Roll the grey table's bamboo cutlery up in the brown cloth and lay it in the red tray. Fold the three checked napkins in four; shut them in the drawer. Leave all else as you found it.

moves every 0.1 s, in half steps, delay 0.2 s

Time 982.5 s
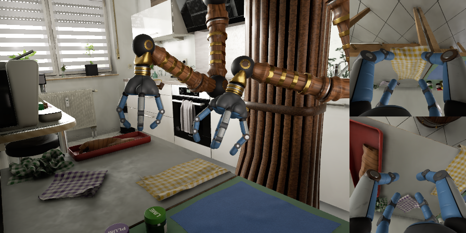C513 R464554465489599491512493401069t500455679i545500679m500544679r455500679e548530529 L529569441459586470591536479103t500562679i561500679m500438679r438500678e659529449

hold
L503502505498500502500t500503500i503500500m500497500r497500500
L509506506495500505500t500508500i508500500m500492500r492500500
L515508507492500509500
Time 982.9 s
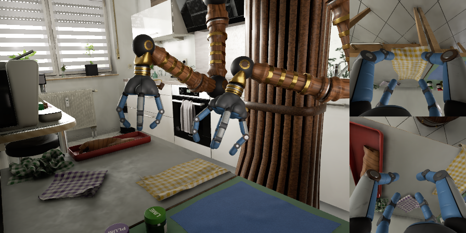C513 R464554465488599491512493401069t500455679i545500679m500544679r455500679e547530529 L529569441459586470591536479105t500562679i562500679m500438679r438500678e660529449

L516510512492500510500
L518514512491500512500
L518518512488500516500
L518522510488500516500
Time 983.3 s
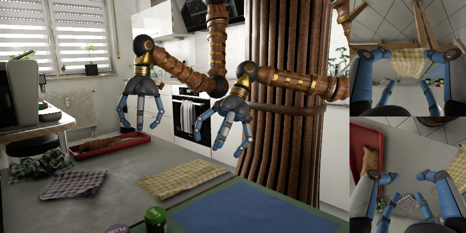C513 R464554465488599491512493401069t500455679i545500679m500544679r455500679e547530529 L532570442454582465589541477118t500569679i569500679m500431679r431500678e665526447

L514524509489500514500
L507524506491500512500e517490489
R499502504 L503526505492500510500e508494490
L503532507494502507500
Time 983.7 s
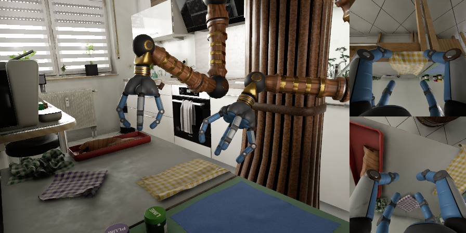C513 R464554465488599491512493401069t500455679i545500679m500544679r455500679e547530529 L535575443445573458584548474119t500570679i569500679m500431679r431500678e673522444

L501538504497500505500
L502540500497500505500
L502538502497500505500
L500534502497500503500
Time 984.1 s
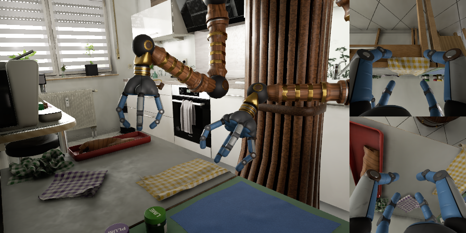C513 R464554465488599491512493401069t500455679i545500679m500544679r455500679e547530529 L535582443441568456581552472119t500570679i569500679m500431679r431500678e675521444

L498526502497502503500
L495516497497500503500
L488508491498500502500
L480504488
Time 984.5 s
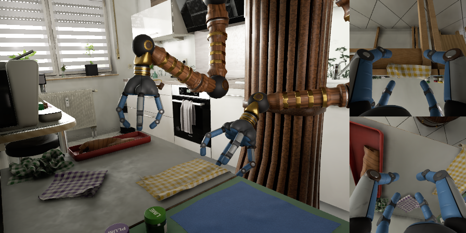C513 R463554465488599491512493401069t500455679i545500679m500544679r455500679e547530529 L534588443439565454579554470119t500570679i569500679m500431679r431500678e675522445

L473502484
L473502484e474510497
L475502482e477510495
L477502485e478510499
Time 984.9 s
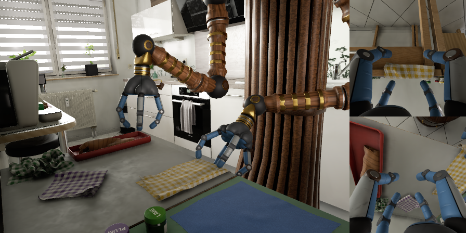C513 R463554465488599491512493401069t500455679i545500679m500544679r455500679e547530529 L529589439439564454579554470119t500570679i569500679m500431679r431500678e672523446

L477500485
L478500487
L482500488
L487500493
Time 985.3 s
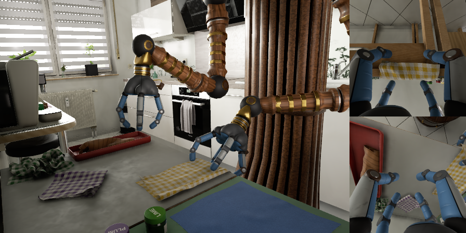C513 R463554465488599491512493401069t500455679i545500679m500544679r455500679e547530529 L524589435439564454579554470119t500570679i569500679m500431679r431500678e668525445

L491502496
L496502499
hold
hold
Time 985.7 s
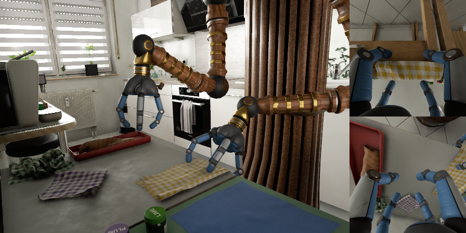C513 R463554465488599491512493401069t500455679i545500679m500544679r455500679e547530529 L521589433439564454579554470119t500570679i569500679m500431679r431500678e666526446

hold
L500498502t500499500i498500500m500502500r502500500
L498496502t500495500i493500500m500508500r507500500
L498496502i495500500m500505500r505500500
L500496502t500495500i494500500m500506500r506500500
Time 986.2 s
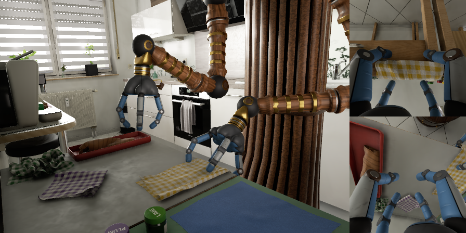C513 R463554465488599491512493401069t500455679i545500679m500544679r455500679e547530529 L521588433439564454579554470118t500569679i568500679m500432679r432500678e666526446

L500496502t500490499i487500498m500513498r513500498
L500496502t500486497i480500496m500520496r520500496
L502494502t500486497i481500496m500518496r519500496
L503494505t500488498i485500497m500514497r515500497
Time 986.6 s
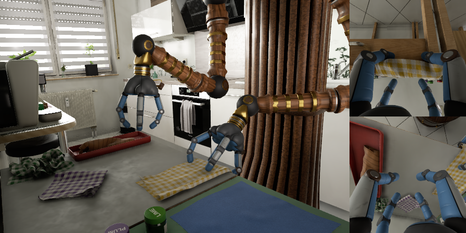C513 R464554465488599491512493401069t500455679i545500679m500544679r455500679e547530529 L521587433439564454579554470089t500556677i553500677m500447677r447500677e665526446

L505494507t500493500i494500500m500506500r506500500
L507492508t500496501i497499501m500502502r501500502
L510490510t500499500i500499501m500497502r496500502
L512492513t500501501i503499502m500493503r493500503
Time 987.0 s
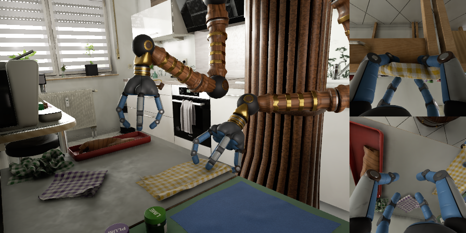C513 R463554465488599491512493401069t500455679i545500679m500544679r455500679e547530529 L521586433439564454579554470070t500549677i544501676m500459675r460500675e666526446

L514492513t500502501i505499502m500491503r491500503
L514494513i500498501m500497502r497500502
L512496511t500495499i492498498m500507499r506500499
L509498508t500491497i485499495m500515496r514500496
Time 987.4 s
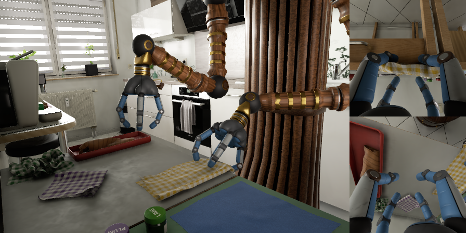C513 R464554465488599491512493401069t500455679i545500679m500544679r455500679e547530529 L524585435438564454578554470080t500552679i550501679m500452679r452500678e668525446

L509498508t500487496i481500493m500519493r518500494
L509496508t500490497i485500495m500515495r515500495
L507494506t500493499i486499496
L505496505t500495500i493499499m500505500r506500500
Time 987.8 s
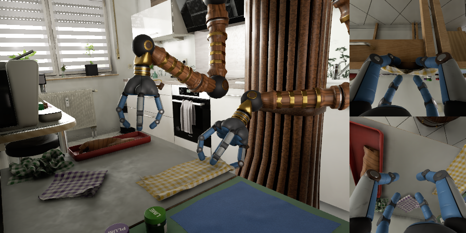C513 R463554465488599491512493401069t500455679i545500679m500544679r455500679e547530529 L526583437438564454579554470049t500539675i532501674m500470673r469500673e670524445

L503498507t500495500i495500500m500504500r505500500
L503500505t500495499i495500499m500505499r505500499
L503498505t500495499i495500499m500505499r505500499e495500493
L503498505m500504500r504500500
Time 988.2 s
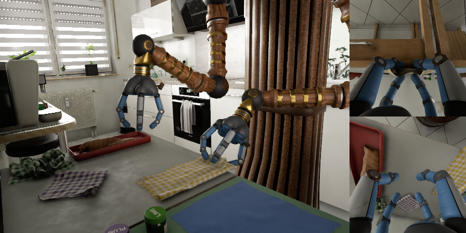C513 R463554465488599491512493401069t500455679i545500679m500544679r455500679e547530529 L527583437439564454579554470038t500533675i525500673m500476673r475500673e670524445

L503500505t500497500i496500500m500504500r504500500
L505500505t500497500i496500500m500504500r504500500
L505498505t500497500i496500500m500504499r504500499
L503498505t500496500i496500499m500504499r504500499
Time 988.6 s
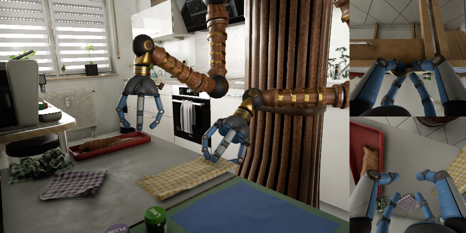C513 R463554465488599491512493401069t500455679i545500679m500544679r455500679e547530529 L527582437439564454579554470028t500528674i520500672m500481672r480500672e671524444

L503500505t500496500i496500499m500504499r504500499
L503500505
L503498505t500497500i497500500m500503500r503500500
L505498505t500497500i497500500m500503500r503500500
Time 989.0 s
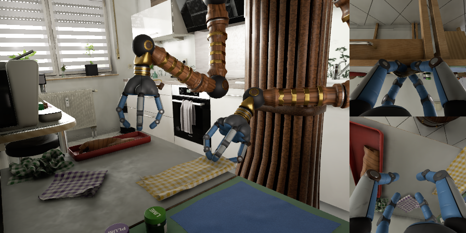C513 R463554465488599491512493401069t500455679i545500679m500544679r455500679e547530529 L528581438439564454579554470018t500523674i515500671m500486671r485500671e671523444

L505500505t500497499i497500499m500503499r503500499
L503500505t500501501i501500502m500499502r499500502
L503500505t500504503i505499504m501495504r494500504
L503500505
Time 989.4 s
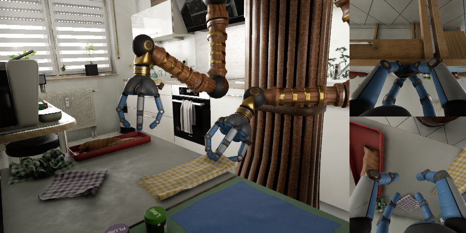C513 R464554465488599491512493401069t500455679i545500679m500544679r455500679e547530529 L529581438439564454579554470014t500520674i514501672m499487672r487500671e672523444

L503500505t500501501i502500501m500498501r497500502
L505500505i499500500m500501500r501500500
L505502505t500499500
L503502505r501500500
